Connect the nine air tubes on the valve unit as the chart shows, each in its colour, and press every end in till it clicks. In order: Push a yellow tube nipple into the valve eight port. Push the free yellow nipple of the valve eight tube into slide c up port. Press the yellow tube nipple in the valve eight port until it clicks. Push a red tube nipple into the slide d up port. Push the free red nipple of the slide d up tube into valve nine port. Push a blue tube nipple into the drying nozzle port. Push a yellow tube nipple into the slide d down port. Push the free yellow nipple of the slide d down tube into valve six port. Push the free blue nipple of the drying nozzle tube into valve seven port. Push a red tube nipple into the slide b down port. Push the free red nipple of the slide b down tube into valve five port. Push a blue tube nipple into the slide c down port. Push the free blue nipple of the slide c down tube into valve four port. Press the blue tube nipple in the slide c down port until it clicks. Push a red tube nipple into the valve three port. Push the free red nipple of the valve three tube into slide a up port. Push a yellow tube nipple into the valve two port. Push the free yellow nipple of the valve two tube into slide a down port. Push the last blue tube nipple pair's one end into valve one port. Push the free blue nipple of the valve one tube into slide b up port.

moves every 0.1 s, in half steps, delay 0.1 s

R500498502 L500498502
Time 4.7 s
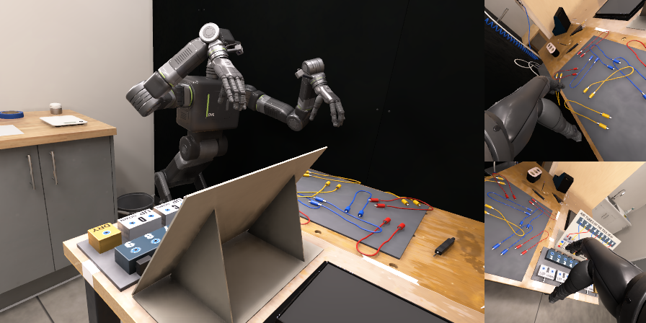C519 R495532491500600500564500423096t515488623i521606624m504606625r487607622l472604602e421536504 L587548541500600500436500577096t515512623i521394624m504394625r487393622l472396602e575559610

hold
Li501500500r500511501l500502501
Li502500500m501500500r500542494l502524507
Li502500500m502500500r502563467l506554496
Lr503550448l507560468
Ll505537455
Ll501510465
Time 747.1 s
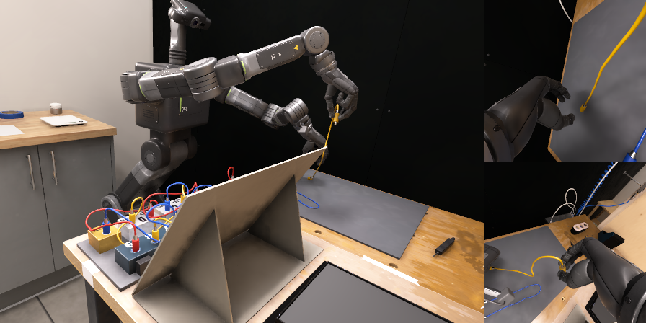C519 R574531468503598517598500483007t515534624i523556625m506556625r490543556l478542550e476513455 L577587523499596528400500496034t514477624i524429626m506429625r490460566l478461560e541555586

R496490500 L506536510510494500500
R498494500 L502530508510494500500
R498496502 L502524506508496500500
L500514504
hold
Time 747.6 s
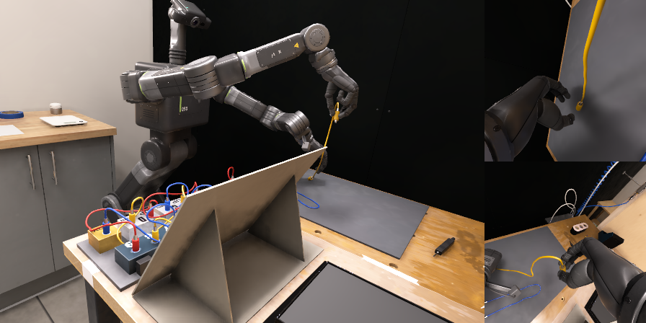C519 R574529467503598517598500483007t515534624i523556625m506556625r490543556l478542550e476512456 L579595525497593536400500491034t514477624i524429626m506429625r490460566l478461560e540557583

hold
hold
hold
L500504494496506506500t501498500i499502500m500502500
Rt500512496 L500510490492510510500t501496499i499504499
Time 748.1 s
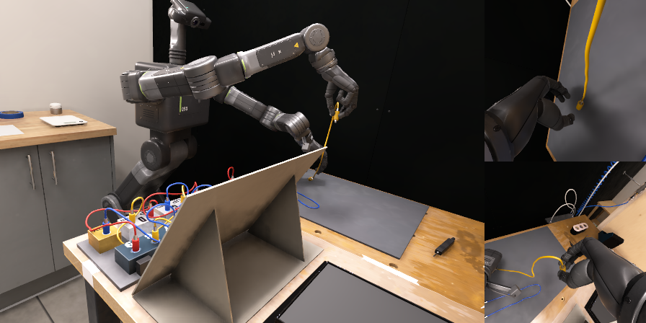C519 R574529468503598517598500483007t515534624i523556625m506556625r490543556l478542550e476512456 L579596525497593536400500491034t514477624i524429626m506429625r490460566l478461560e540558583

L500516488490514512500t500499500i500502500
L500518490490512512500
L500524494492510510500
L498528500
L498520502
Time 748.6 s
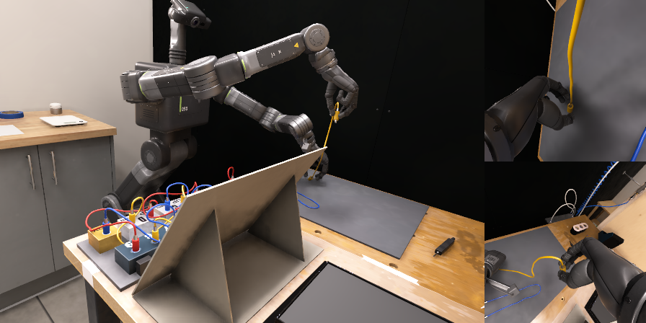C519 R574529468503598517598500483007t515534624i523556625m506556625r490543556l478542550e476512456 L579601523490595529401490501030t515476624i524431626m506431625r490460566l478461560e539559585

hold
hold
Lt500497500i500504500m500503500
Lt500495500i500506500m500505500
Lt500495500i500507500m500505500
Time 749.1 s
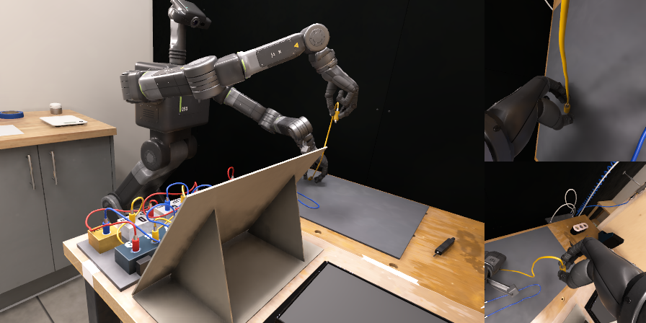C519 R574529468503598517598500483007t515534624i523556625m506556625r490543556l478542550e476512456 L579603523491595529401490502027t515475624i524433626m506432625r490460566l478461560e539561586

Lt500495500i500507500m500505500
Lt500496500i500507500m500505500
Lt500496500m500505500
Lt500496500m500505500
Lt500495500m500504500
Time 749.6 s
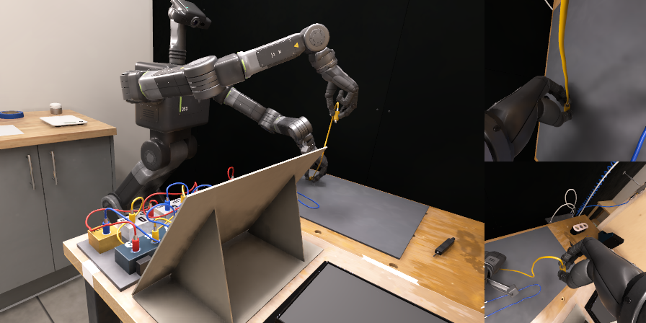C519 R574529468503598517598500483007t515534624i523556625m506556625r490543556l478542550e476512456 L579603523491595529401490502011t515468624i524443626m506440625r490460566l478461560e539561586

Lt500499500i500502500m500501500
Lt500494498i499505498m500502498r500500499l501500499
Lt501489496i498507497m500505497r500500497l501500497
Lt501488496
Lt501492497i499503499r500500497l501500497
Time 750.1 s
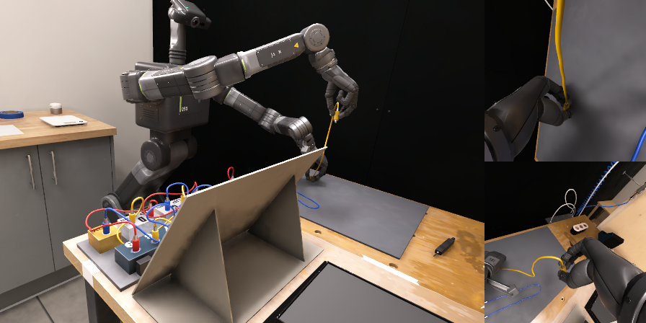C519 R574529468503598517598500483007t515534624i523556625m506556625r490543556l478542550e476512456 L579603523491595529401490502006t515465624i523446625m506442625r490460564l479461558e539561586

Lr500500497l501500498
Ll501500498
Lt500492498r500500497l500500498
R488504496502500500500 L498480500
R470514490504500500500 L498448500r500499497l500500498
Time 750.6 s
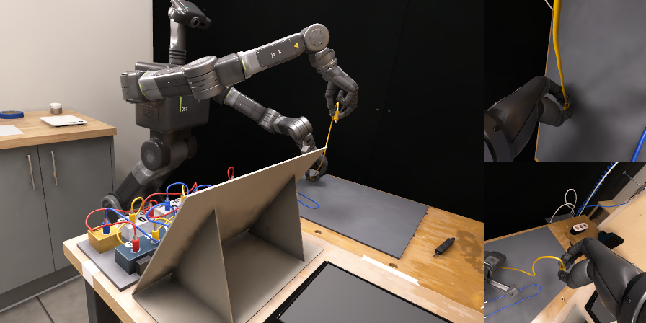C519 R574529468503598517598500483007t515534624i523556625m506556625r490543556l478542550e476512456 L579603523491595529401490502006t515465624i523446625m507442625r490461560l479461554e539561586

R450526481508500498500 L490428488496508498500
R436534475510500498500 L478428470494520494500
R428540471510500498500e433542433 L469444454492530490500i500503499r500499499l500499499e508480496
R428540473510500498500 L467458446490534488500e506484494
R430542473512500500500 L467470446488534488500
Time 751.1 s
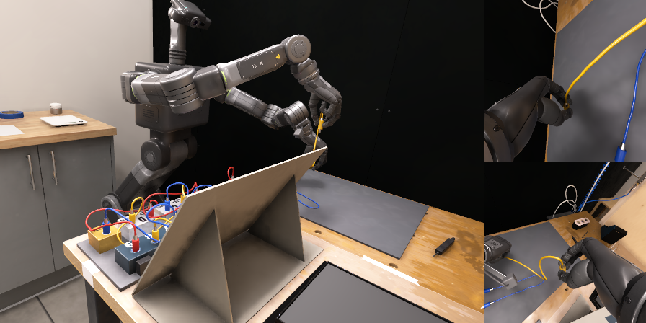C519 R561538462505597524598499482007t515534624i523556625m506556625r490543556l478542550e465520442 L575588516500597525402495517006t515465624i524446625m507442625r490459557l479460552e541556585

R432540475512500500500 L467476446488534488500r500499499l500499499
R430540475512500500500 L467480446488534488500
R428540475512500498500 L465482446488536486500
R430540475512498498500 L465482448488536486500r499499499l500499500
R430540475510498500500 L467484448490534488500
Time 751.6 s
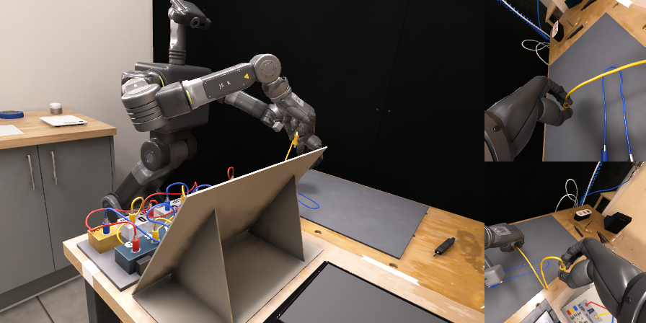C519 R543549455507594533598499482007t514534624i523556625m506556625r490543556l478542550e445531430 L568583501517598513412509546006t515465624i524446625m507442625r490458556l478459551e541555584

R430542475510500500500 L467484448488534488500
R432544475512500498500 L469484448488534488500e500498496
R434546477512500498500 L469484450488536488500t500491497m499505498r500499500e500496498
R434546477510500500500 L469484448488536488500t500492497i499502499e498498496
R436548479510500500500 L467484450488536488500t500490497i499503499m499506498e498502494
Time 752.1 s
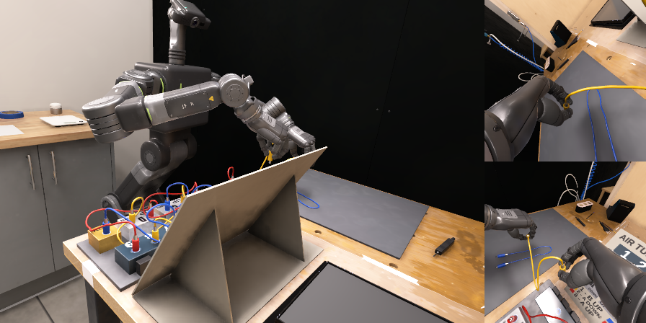C519 R525560449508590542598499482007t514534624i523556625m506556625r490543556l478542550e425539425 L560579486529596497432523569006t515465624i524446625m506442625r490457556l478458551e540555582

R438554479510498498500 L467486450488534488500t500490497i499504499m500507497e498504494
R448556481508498498500 L469486450488534488500t500493498i500503499m500505498
R460558486506500500500 L469484448488536488500
R476560494 L473486452488534488500t500492497m500506497
R490554500502500500500 L478488460490528490500t500490497i499503499
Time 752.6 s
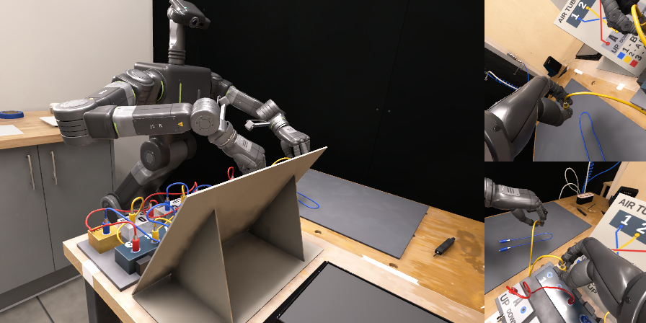C519 R512575444509587548598500482007t514534624i523556625m506556625r490543556l478542550e407542425 L552576472535591478459536584006t515465624i524446625m506442625r490457556l478458551e540556580

R498546502e496506502 L482490468492522492500t500489496m500507497
R500536502t502512497i499492497 L484490476494518494500t500490497
R494526502 L488492484494514494500t500493498i499502500m499505498
R486516504
R480508506
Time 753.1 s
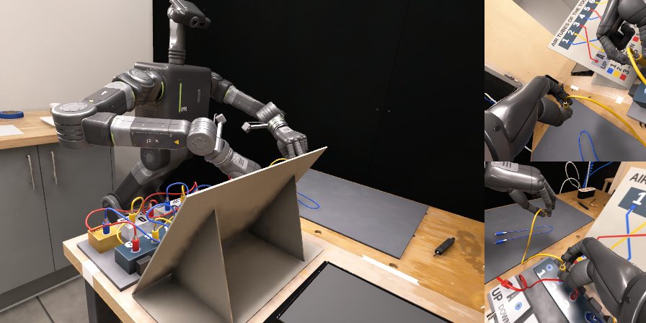C519 R511585444509587549598500483007t515534624i524556625m506556625r490543556l478542550e405544425 L548574464536587466476543587006t515465624i524446625m506442625r490457556l478458551e539556578

R478504506t501514496m500492497
R482502506
hold
Rt501513496i499493498
Rt501512496m499493497
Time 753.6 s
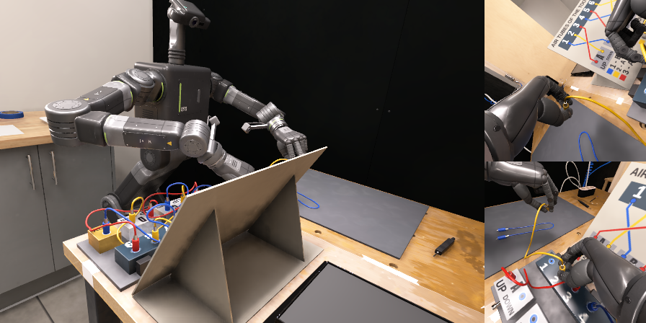C519 R507587444509587549598500482007t515534624i524556625m506555626r490543556l478542550e401543426 L548574464536587466476544587006t515465624i524446626m505442625r490457556l478458551e539556579

Rt501511497m499494497
Ri498494498
Rt500510497m500495498
Rt500509497i499495498 L498496504
R500496504l500500501
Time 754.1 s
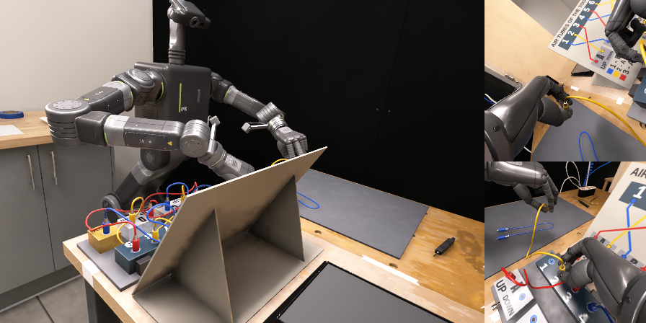C519 R508587444509587549598500482007t515534624i524555626m506555626r490543556l478542550e401543426 L548574464536587466476544587006t515465624i524446626m505442625r490457556l478458551e539556579

Rt500508498r500500501 Lt499493498i500502499
Rt501509498
hold
hold
R502508500506500498500
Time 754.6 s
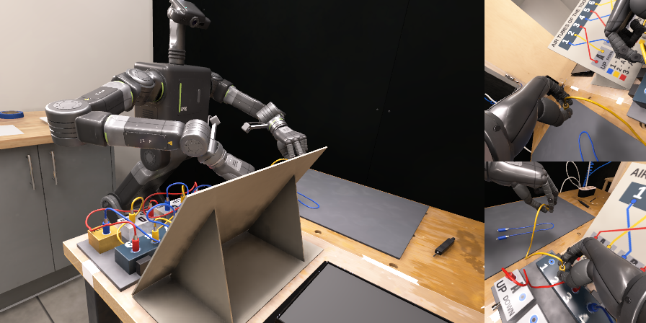C519 R508586445509587549598500482007t515533625i524555625m506555626r490542557l478542551e401543426 L548574464536587466476544587006t515465624i524446625m505442625r490457556l478458551e539556579

R504516498512502494500l501499500
R502516498512502496500t500508498i499496499
R500512500m500496498r500500501l501499501
R500510502
R498510502t500507498r500500501
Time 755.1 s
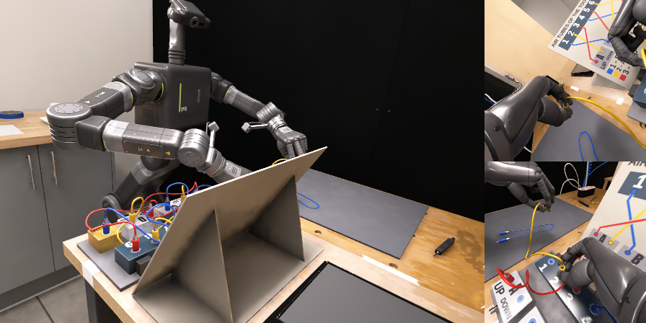C519 R508590444511583555598499482007t516533625i524555626m506555626r490542557l478541552e401545426 L548574464536587466476544587006t515465624i524446625m505442625r490457556l478458551e539556579

R498506502m500496499r500500501l500500501
Ri499496499r500499501
Rr500499502l500500501
hold
Rt499506499l501499501
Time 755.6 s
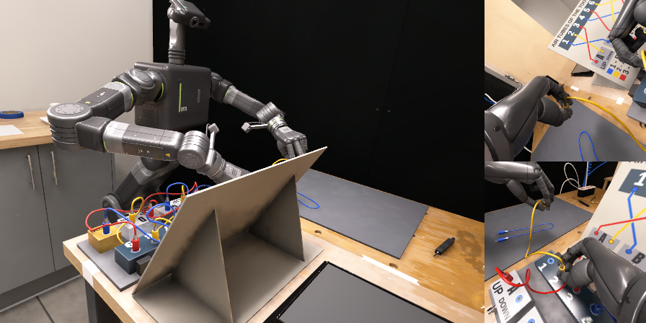C519 R509591444511583554598498482007t516533625i524555626m507555626r490541559l478541553e402546426 L548574464536587466476544587006t515465624i524446625m505442625r490457556l478458551e539556579

R496504504t500512497i498494498m499494498r500500501l501499501
R494508504t501520493i497490496m499490495
R496510504500500504500t502528489i497486494m499487493r500501498l500501499
R500512504500500510500m499486493l500501498
R500514506496500512500r500501497
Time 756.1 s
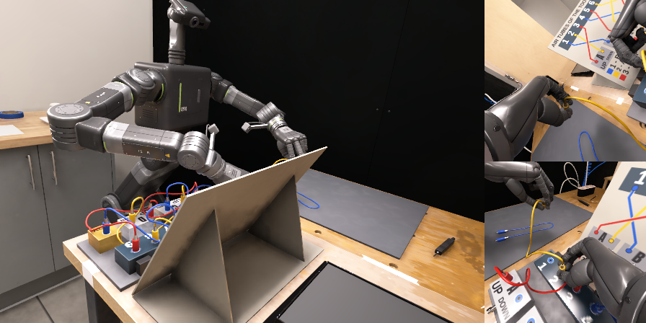C519 R509591444511583555598499481006t516534625i525555626m507555626r490542559l479541554e401546426 L548574464536587466476544587006t515465624i524446625m505442625r490457556l478458551e539556579

R500514510488500508500l500501498
R494514514484500500500r499501498
R488516512486498488500
R484518508498498482500
R484520502510498482500
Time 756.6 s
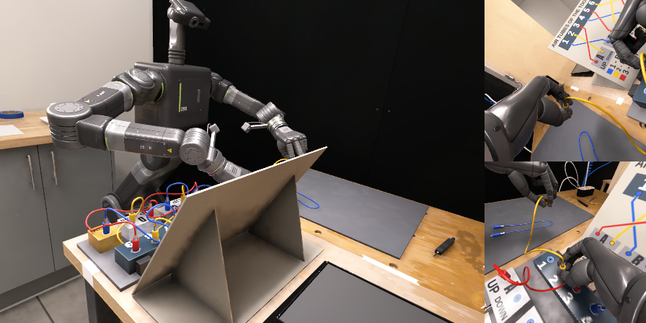C519 R508592444513587547598495482004t517535624i526554626m506555626r490543556l478542551e401545426 L548574464536587466476544587006t515465624i524446625m505442625r490457556l478458551e539556579

R490516498520498490500
R494514494524498500500
R500514496520500512500
R504512496512500522500
R506512502502498524500
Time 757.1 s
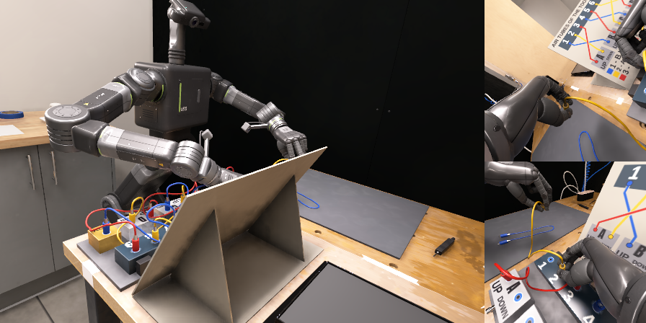C519 R508593443516579560598495481004t518536624i526555626m506556626r490543556l478542551e399548427 L548573464536587466476544587006t515465624i524446625m505442625r490457556l478458551e539556579

R508510506492498524500
R504510510484500514500
R498510512480500500500
R494512510488500492500 Lt499493498i499502499m501506497
R492514506500500490500
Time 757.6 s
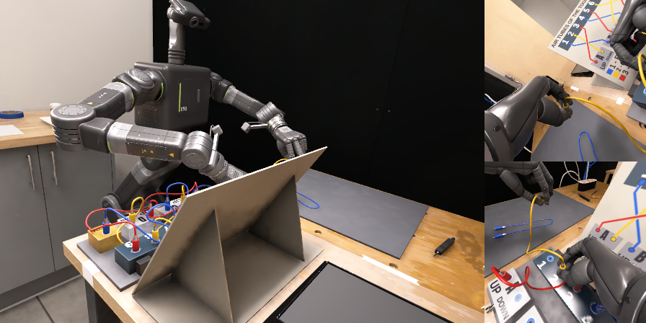C519 R509593444508585552598502481004t518535624i526554625m506555626r490543556l478542551e404546426 L548573464536587466476544587006t515465624i524446625m505442625r490457556l478458551e539556579

R492516504506500494500
hold
R496514504
R496514504500498502500
hold
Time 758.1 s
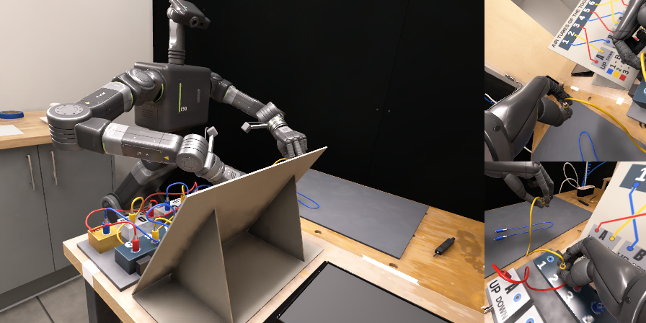C519 R508593444512583554598498481004t518536624i526554626m506555626r490543556l478542551e401546426 L548573464536587466476544587006t514465624i523447625m507442625r490457556l478458551e539556579

hold
R496510506
R496506506t500518493i497493497m500492495r500499501l501499501
R496504504t498503498i499503499m501503498r501498505l501498505
R498502504t497492500i499511500m501511499r500499506l500499505
R498498504t497490500i499511500m500511499r500499504l500499504
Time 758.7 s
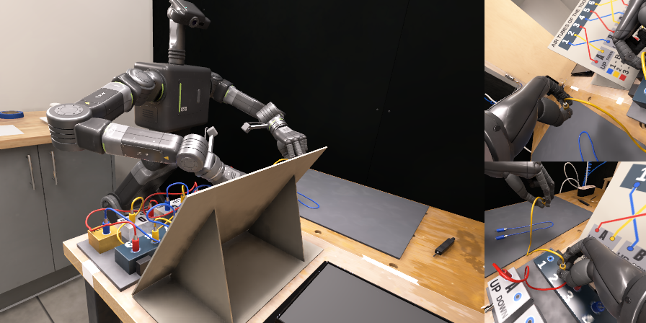C519 R508593444512583554598498482006t518536624i525556626m506557626r490542558l479541553e401546426 L548574464536587466476544587006t514465624i523447625m507442625r490457556l478458551e539556579

R500490504t498489501i499510500m500510501r500500502 L498496506500500502500
R498472498t499492501i499504500m500503501r500500502l500500502 L482492520502502510500
R496448492t499495500r500500502l500500502e492478496 L466488536504502520500
R492420486496500498500m500499500r500500502e490466494 L453484551506504530500e514488530
R486406484492500498500t500501500r500500502 L447482559506504534500t500491497m499507497e514488534
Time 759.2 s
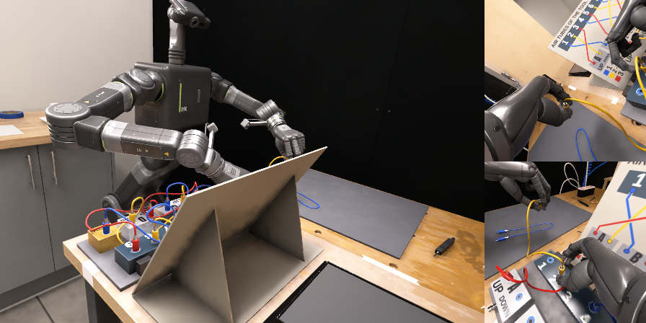C519 R508588443511583554598498482030t515523625i524568625m506568626r490541564l478540558e400544426 L545573467530590467474541588006t514465624i523447625m507442625r490457556l478458551e540555581

R476416478480500496500t500503500l501500501 L443480561506504536500t500489497e512490536
R466440474470502494500r500499501 L441482559506504536500t501488496i499503499m499508496
R460464474466502492500t500502500l501499501 L439484555508504536500
R460476476464500490500 L437488551508506536500
R460486478464500490500 L432490541508506536500
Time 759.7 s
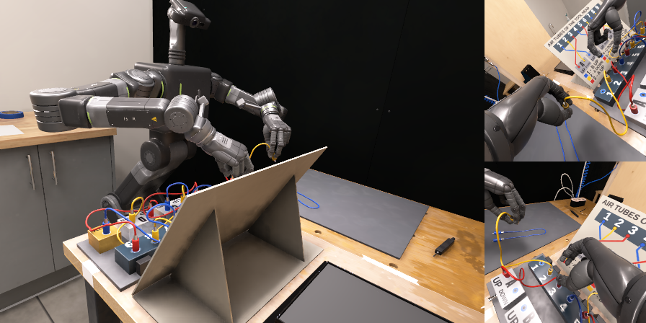C519 R501571436516592537598491481027t515525624i524568625m506568626r490540566l479539560e392535426 L530569482501596472467526590005t515464624i523447625m506442625r490457556l478458551e543554590

R460490478462500492500 L428494533508504538500
R460494478464500492500 L422496521508504538500
R462496478464500492500 L418502511506504536500t499491497i500502499
R460498478464502490500 L412510497506506534500t499494498i500501499m500506497
R460498480464502492500 L412520483506504530500
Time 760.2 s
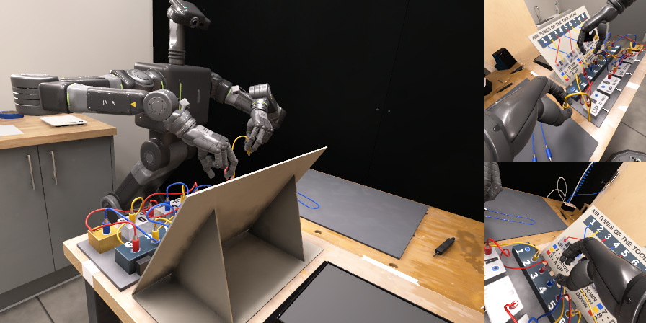C519 R491570428523597506597478486027t515526624i524568625m506568626r490540566l479539560e379528431 L510568489469593479464509593005t515464624i523447625m506442625r490457556l478458551e541557590

R460498480462502492500 L420532463504504522500t499493498i500501500
R462498480462500492500 L431542447502502514500e471524442
R462500480464500492500 L447550435
R464500480466500492500 L461550432t499491497i499502499m499507497
R468500482470500492500 L489546440t500490497
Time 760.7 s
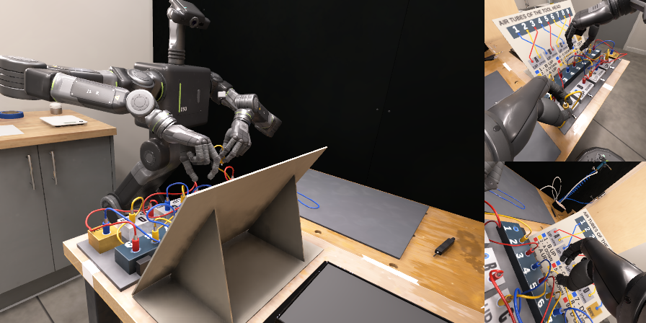C519 R481569422530592474595468494027t515526624i524568625m506568626r490540566l479539560e367520438 L490577478453587483466500594006t515465624i524446625m507442624r490457556l478458551e535564577

R474498486472500492500 L515540452t500488496i499503499m499508496
R480500490478500494500 L532530464t502488496i499506498m500506498
R484500492484500496500 L530520476
R490500496490500500500 L522510486t501490497i499504498m500505498
R498498498 L510504496t500492498i499503499m500505498
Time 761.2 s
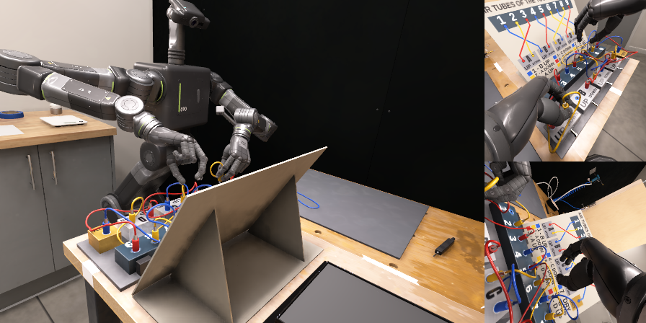C519 R475570417535582455592462502027t515526624i524568625m506568626r490540566l479539560e360518443 L492586466453587483466500594005t516464623i523447625m506441625r490457556l478458551e530567570

hold
hold
R500498502
hold
hold
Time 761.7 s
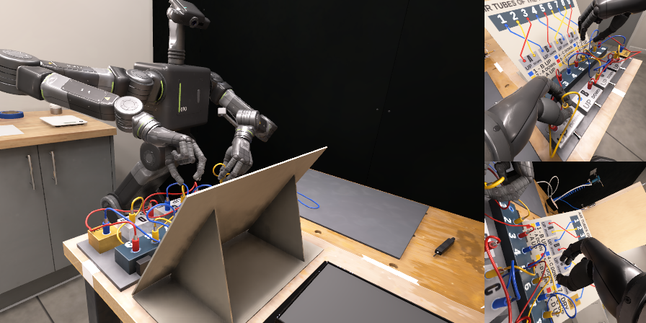C519 R474569417534582454593463503027t515526624i524568625m506568626r490540566l479539560e360518443 L493587466453587483466500594004t516464624i523448625m506441625r490457556l478458551e530567570

hold
L502500500
hold
hold
hold
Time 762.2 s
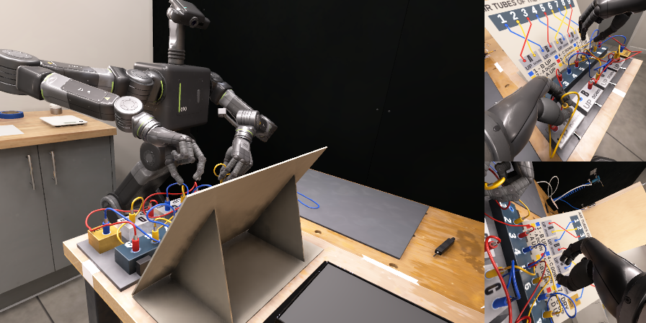C519 R474569417534582454593463503027t515526624i524568625m506568626r490540566l479539560e360518443 L493587465453587483466500594004t516464624i523448625m506441625r490457556l478458551e530567570

L498500502500498492500
L496502502498496484500
L494504500498496480500
L492504500498496482500
L492504500500498482500
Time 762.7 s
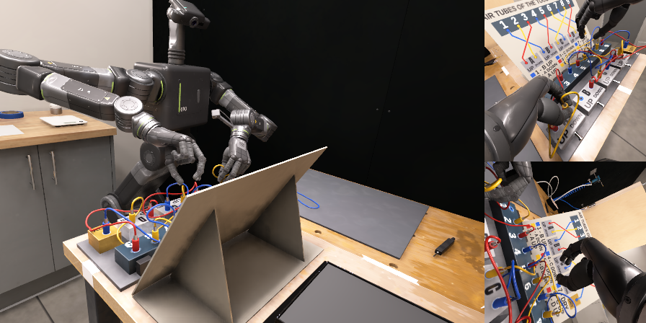C519 R474569417534582454593463502027t515526624i524568625m506568626r490540566l479539560e360518443 L493588465463591481464505593004t516464624i523448625m506441625r490457556l478458551e530567569

L494506500500498482500
L498508500500498488500
L500510502
L500510502
L502510502
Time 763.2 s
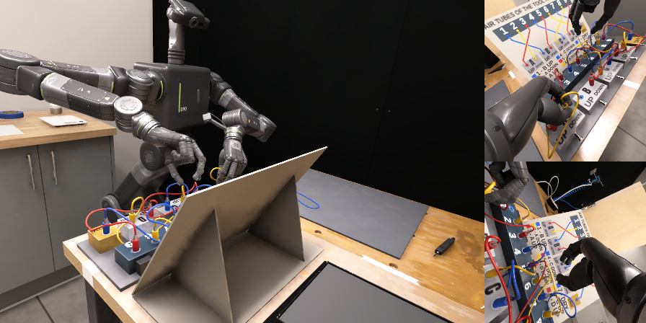C519 R474569417534582454593463502027t515526624i524568625m506568626r490540566l479539560e360518443 L492590465473594480463509593004t516464624i523448625m506441625r490457556l478458551e529566567

L502508502
Lt500491497i499504499m500506498
Lt501489497m500507498
Lt501488496i499505498m499508497
Lm499508497
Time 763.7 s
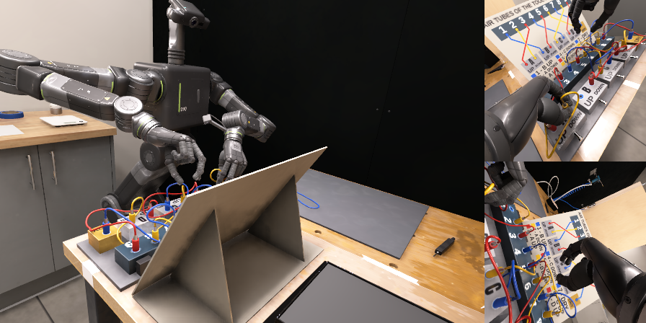C519 R474569417534582454593463503027t515526624i524568625m506568626r490540566l479539560e360518443 L492591465473594480464509593004t516463624i523448625m507441625r490457556l478458551e529567568

Lt500489496
Lt500488496
L500506502t501481492i498507497m500512494
L500510504t501478491i498509497m499514494
L500512502504500502500i498509496
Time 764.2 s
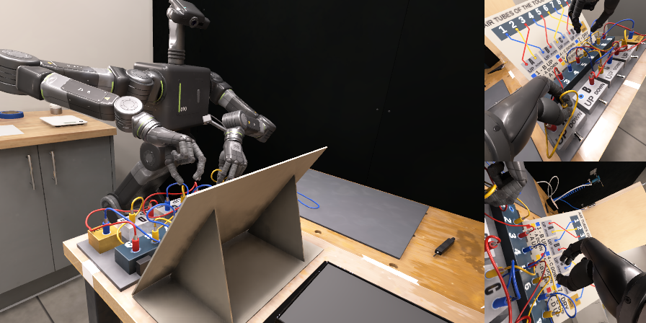C519 R474569417534582454593463503027t515526624i524568625m506568626r490540566l479539560e360518443 L492591465473594480463509593001t517462623i523450624m506441625r490457556l478458551e529567568

L502514498510500506500
L504514500506500512500t501479491
L508516504496498516500m501514494
L506518510486498510500
L502520514482500500500
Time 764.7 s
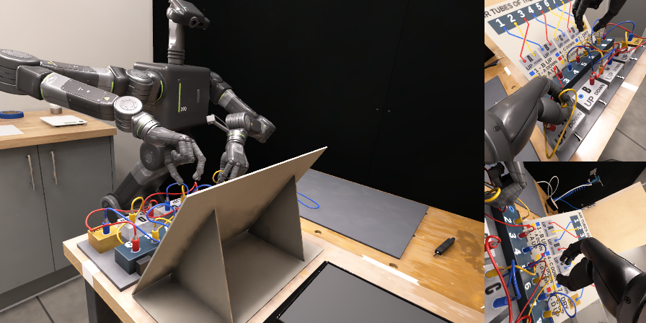C519 R474569417534582454593462503027t515526624i524568625m506568626r490540566l479539560e360518443 L492592465466592480463506593000t517461623i523451624m505441625r490457556l478458551e528568568

L494518512486500488500
L490518508494498480500
L488518502506498480500e494494480
L490518498516498484500
L494516494524498494500
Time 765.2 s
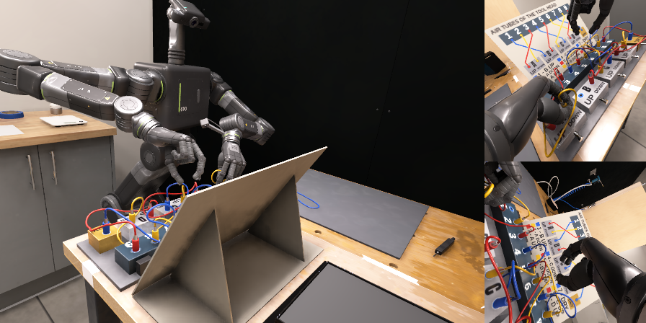C519 R474569417534582453593463503027t515526624i524568625m506568626r490540566l479539560e360518443 L492593465479594474464517592000t518460623i523451624m506440626r490456556l478458551e528571571

L498514492526500504500
L504512494518500516500
L510510498508500524500
L512508506496498522500
L510510512488498512500
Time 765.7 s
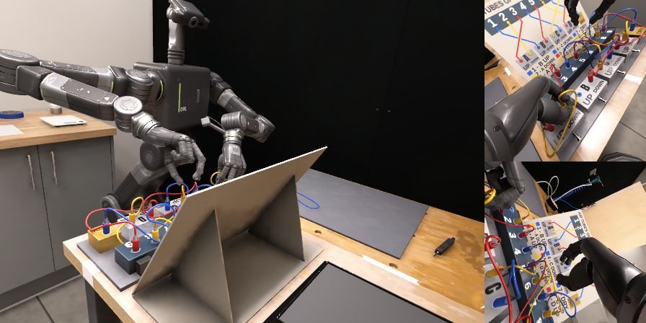C519 R474569417534582453593463502027t515526624i524568625m506568626r490540566l479539560e360518443 L491594464471595487464502593000t518461623i523451624m506442625r490457556l478458551e527566564

L504510512488498500500
L500512508494500492500
L500512506498500492500
hold
hold
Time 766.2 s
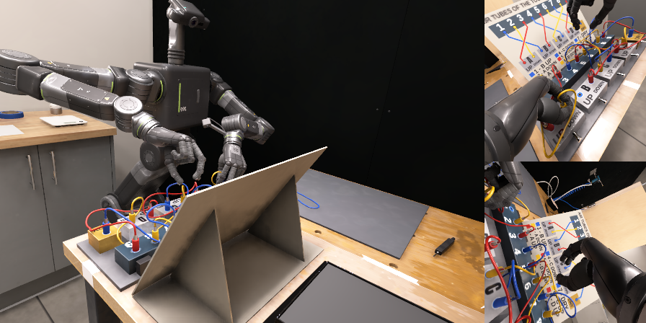C519 R474569417534582453593463503027t515526624i524568625m506568626r490540566l479539560e360518443 L491594465473594479464510593000t518460623i523451624m507441625r490457556l478458551e527570568

L502508506
L502506506t499486494i499503498m499509495r500501502l501501501
L502504504t498501499i501491501m500499498r500501504l501503503
L502502504t497513501i501484502m500492500r500504507l501502507
L504498504t497516502i501487501m500491500r500502508l500501504
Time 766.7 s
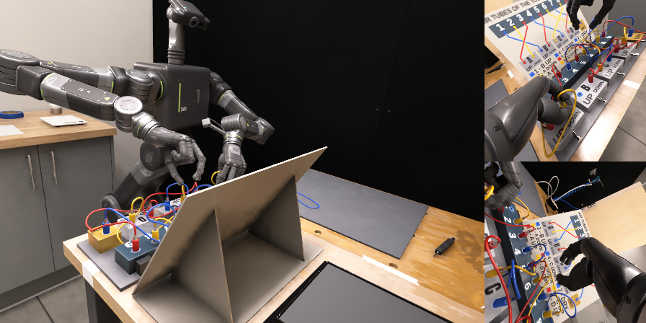C519 R474569417534582454593463503027t515526624i524568625m506568626r490540566l479539560e360518443 L491594465473594480464510593003t518461622i523446624m506439625r490458558l479460553e527570568

L504492504t497515502i500489501m500492501r500501507l500500503
L504474504t499506501m500497500r500500507l500500502
L506450504t500501500l501501502
L508420506i500499500l501500502e518456486
L510402510500504500500t500499500r500500499
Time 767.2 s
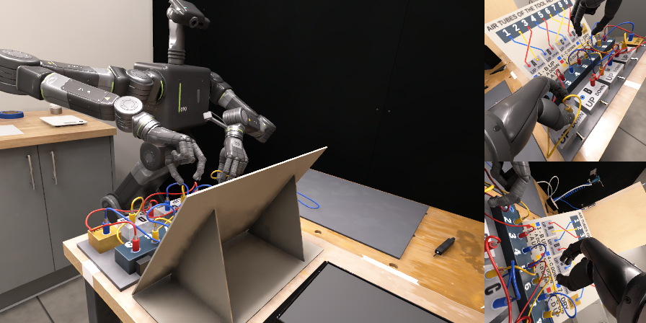C519 R474569417534582454593463503027t515526624i524568625m506568626r490540566l479539560e360518443 L492587465473594480463509593029t515476625i524432626m506431625r490460568l479461559e528567568

L524402520500514496500
L538420532500524494500r500500498
L548446539500530492500
L553468543500536492500
L553486543500538492500
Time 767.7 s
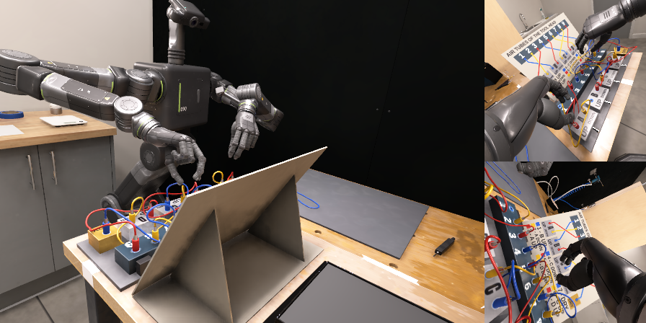C519 R474569417534582454593463502027t515526624i524568625m506568626r490540566l479539560e360518443 L500568472475596485481511598028t515475625i524432626m506431625r490460567l479461560e536555570

L550494539498536492500
L548500539498536490500
L548502541500536490500
L550504541500538490500
L550506541500538492500
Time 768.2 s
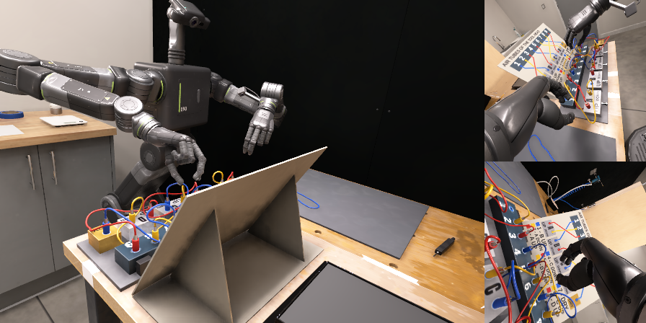C519 R474569417534582454593463502027t515526624i524568625m506568626r490540566l479539560e360518443 L513567483479597491514512598028t515475625i524432626m506431625r490460567l479461560e541553581

L548512541500536492500
L550516541500536490500
L548520541498536490500
L548522541498538490500
L548528541500538490500
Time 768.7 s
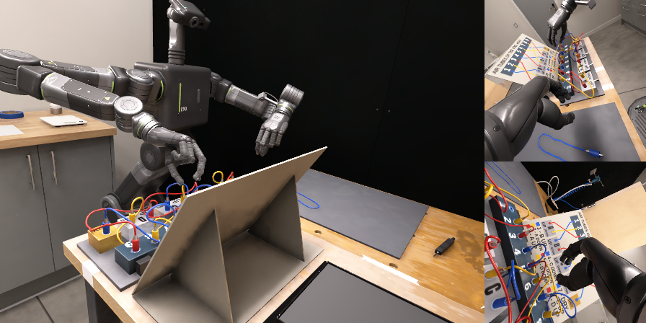C519 R474569416534582454593463502027t515526624i524568625m506568626r490540566l479539560e360518443 L526571493485599496545510589028t515475625i524432626m506431625r490460567l479461560e542553587

L550530541500538490500
L551536543500536490500
L551540543500536490500
L548542541500536490500
L546540539500536490500
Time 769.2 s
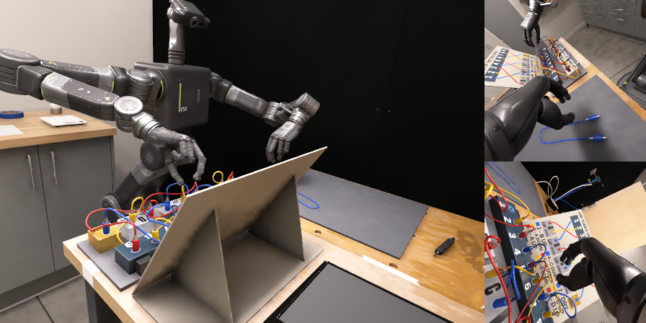C519 R474569417534582454593463502027t515526624i524568625m506568626r490540566l479539560e360518443 L539580503493600500572505569028t515475625i524432626m506431625r490460567l479461560e543554589

L540536536500532492500
L534530532500528492500
L528524526500522494500
L522516520500516494500
L512510512500510496500
